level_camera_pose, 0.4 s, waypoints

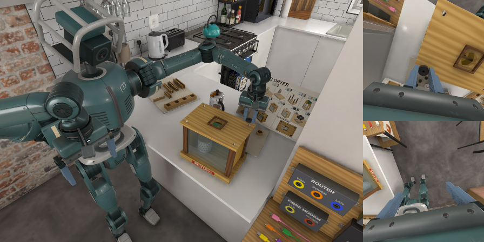R -235 461 361, 0 100 0, -68 0 -73, 110. L 295 612 731, 1 100 0, -87 1 49, 25. Base. Camera 899, 0 65 76, 100 0 0
R441615340500600500432500427110 L574653433501600500413501549025 B500500500

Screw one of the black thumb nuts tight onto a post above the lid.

L558649412500600500410500544018
